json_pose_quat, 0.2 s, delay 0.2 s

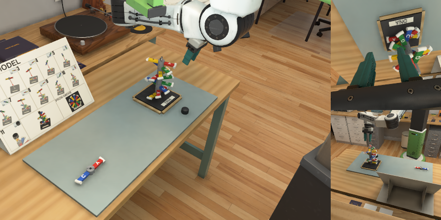R 657 -216 1017, 26 9 -96, -31 95 1, 41. Base. Camera -175 612 1683, 58 -51 -63, -59 -80 10
{"arm": {"position": [0.657, -0.216, 1.017], "rotation": [0.137, -0.155, 0.978, 0.026], "gripper": 0.041}, "base": [0.000, 0.000, 0.000]}

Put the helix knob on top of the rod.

{"arm": {"position": [0.624, -0.260, 1.006], "rotation": [0.107, -0.004, 0.994, 0.011], "gripper": 0.045}}
